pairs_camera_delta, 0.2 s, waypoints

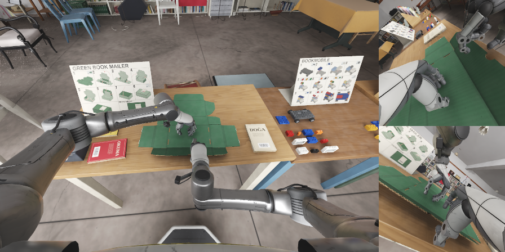R 27 129 726, 0 21 98, 0 -98 21, 31, tips 14 18 123, 17 84 124, 7 47 80, -11 43 71. L -24 39 824, -11 65 75, -98 6 -19, 33, tips 15 -27 134, 25 -76 135, 6 -76 135, -11 -76 131. Base. Head 0 50. Camera 680, 0 -64 -77

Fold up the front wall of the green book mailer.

R: position x=+1 y=+0 z=+2 rotation rx=-0.1 ry=+0.0 rz=+0.0 grip=+1 thumb thumb_x=+0 thumb_y=+1 thumb_z=+0 index index_x=+0 index_y=+0 index_z=+0 middle middle_x=+0 middle_y=+1 middle_z=+0 ring ring_x=+0 ring_y=-1 ring_z=+0 | L: position x=-3 y=+10 z=+10 rotation rx=-0.3 ry=-1.3 rz=+0.9 grip=+7 thumb thumb_x=+0 thumb_y=+0 thumb_z=+0 index index_x=+1 index_y=-14 index_z=+2 middle middle_x=+1 middle_y=+0 middle_z=+0 | head pan=-0.1 tilt=+0.0
